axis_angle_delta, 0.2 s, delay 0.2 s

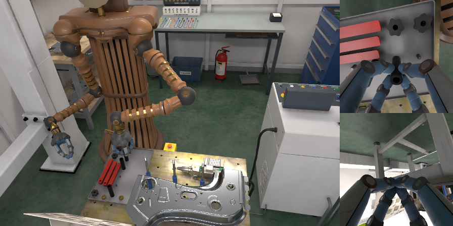R 467 -279 -6, 58 58 -58, -7 74 67, 6, tips 0 -14 178, 11 -2 179, 1 11 178, -11 -1 179. L 490 144 88, 0 0 -100, -86 -51 0, 18, tips 0 19 178, 19 0 178, -1 -18 178, -19 0 179. Base. Camera 1513 615 1233, -78 -12 -62, -12 99 -5

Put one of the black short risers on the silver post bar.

right position: 0.0 0.0 0.0; rotation: 1.00 0.06 -0.05 0.1; gripper: 0.0; thumb: 0.0 0.3 -0.1; index: -0.4 -0.1 -0.2; middle: 0.0 -0.4 -0.2; ring: 0.4 0.1 -0.2
left position: 0.0 0.0 7.8; rotation: -0.84 -0.51 -0.17 0.1; gripper: 0.3; thumb: 0.0 -0.9 -0.5; index: -1.4 0.1 -0.7; middle: 0.0 1.4 -0.8; ring: 1.5 -0.1 -0.8
base: 0.0 0.0 0.0
